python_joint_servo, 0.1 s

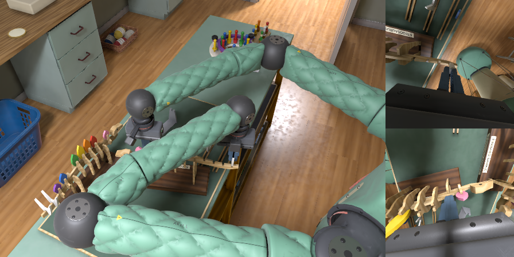R joints 94 2 -91 85 -87 90 -46, 723 270 171, 0 0 -100, 78 63 0, 0. L joints 96 43 -90 137 96 -90 44, 500 88 183, 0 0 -100, -77 -64 0, 6. Torso joints 562. Camera 77 653 1069, 50 -46 -73, -67 -74 0
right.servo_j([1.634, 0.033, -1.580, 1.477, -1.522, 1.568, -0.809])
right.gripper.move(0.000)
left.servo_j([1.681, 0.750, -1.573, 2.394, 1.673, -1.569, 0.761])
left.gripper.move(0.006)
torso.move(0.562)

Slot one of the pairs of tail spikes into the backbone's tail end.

right.servo_j([1.628, 0.034, -1.579, 1.477, -1.520, 1.565, -0.818])
left.servo_j([1.678, 0.751, -1.576, 2.394, 1.668, -1.568, 0.759])
left.gripper.move(0.000)
